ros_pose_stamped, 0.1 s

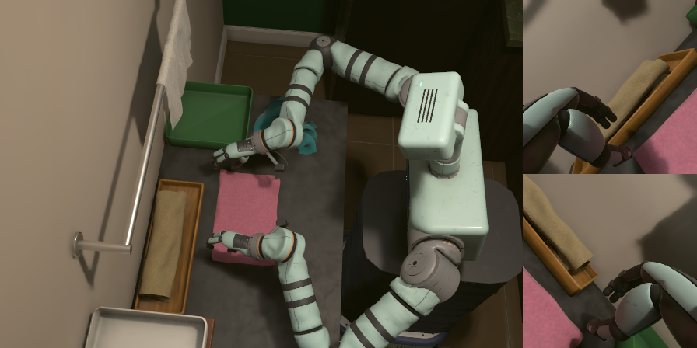R 590 -74 73, 41 8 -91, 89 19 42, 36, tips 12 15 105, 18 63 105, 3 64 105. L 570 160 74, 42 -4 -91, -90 10 -42, 35, tips 12 -16 105, 18 -64 105, 4 -64 105. Base. Camera 442 672 1471, 3 -46 -89, -100 -10 2
right_pose: {position: {x: 0.5899, y: -0.0744, z: 0.0734}, orientation: {x: 0.613, y: 0.760, z: 0.166, w: 0.137}}
right_gripper: {position: 0.0357}
right_thumb: {thumb_x: 0.0124, thumb_y: 0.0152, thumb_z: 0.1048}
right_index: {index_x: 0.0176, index_y: 0.0634, index_z: 0.1053}
right_middle: {middle_x: 0.0034, middle_y: 0.0635, middle_z: 0.1053}
left_pose: {position: {x: 0.5700, y: 0.1596, z: 0.0742}, orientation: {x: -0.653, y: 0.726, z: -0.160, w: 0.145}}
left_gripper: {position: 0.0353}
left_thumb: {thumb_x: 0.0122, thumb_y: -0.0157, thumb_z: 0.1046}
left_index: {index_x: 0.0176, index_y: -0.0635, index_z: 0.1055}
left_middle: {middle_x: 0.0036, middle_y: -0.0636, middle_z: 0.1054}
base: {forward: 0.0000, left: 0.0000, turn_left: 0.000}

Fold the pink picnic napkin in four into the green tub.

right_pose: {position: {x: 0.5911, y: -0.0675, z: 0.0805}, orientation: {x: 0.577, y: 0.791, z: 0.160, w: 0.125}}
right_gripper: {position: 0.0398}
right_thumb: {thumb_x: 0.0124, thumb_y: 0.0135, thumb_z: 0.1047}
right_index: {index_x: 0.0176, index_y: 0.0658, index_z: 0.1053}
right_middle: {middle_x: 0.0034, middle_y: 0.0660, middle_z: 0.1053}
left_pose: {position: {x: 0.5638, y: 0.1556, z: 0.0813}, orientation: {x: -0.618, y: 0.760, z: -0.153, w: 0.134}}
left_gripper: {position: 0.0398}
left_thumb: {thumb_x: 0.0122, thumb_y: -0.0131, thumb_z: 0.1046}
left_index: {index_x: 0.0176, index_y: -0.0660, index_z: 0.1055}
left_middle: {middle_x: 0.0036, middle_y: -0.0653, middle_z: 0.1053}
base: {forward: 0.0001, left: 0.0000, turn_left: 0.000}
